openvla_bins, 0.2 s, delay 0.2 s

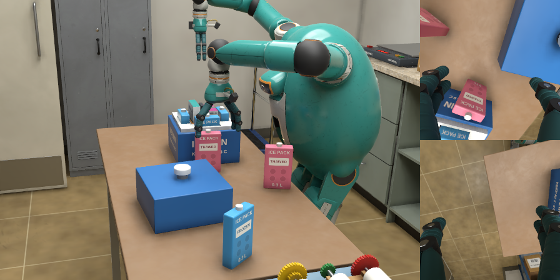R -43 -361 2163, -1 94 34, 12 34 -93, 126, tips 0 -75 146, 12 74 147, -12 74 147. L 23 -32 1556, -2 94 35, -85 17 -50, 117, tips 0 68 145, 12 -67 147, -12 -66 147. Base. Camera 1504, 1 -94 -34

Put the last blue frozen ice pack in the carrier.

128 128 128 128 128 128 255 128 128 128 128 128 128 128 128 128 133 143 93 128 116 123 237 128 128 128 128 128 128 128 128 128 128 128 128
